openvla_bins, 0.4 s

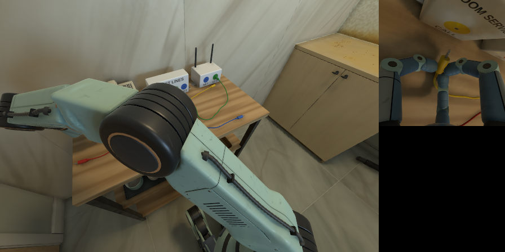R -376 5 559, -1 13 99, 93 -37 6, 8, tips 0 -15 132, 7 7 130, -7 7 130. Base. Camera 460, 0 -63 -78

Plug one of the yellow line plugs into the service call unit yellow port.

125 124 133 124 131 123 0 128 128 128 128 128 128 128 128 128 128 128 128
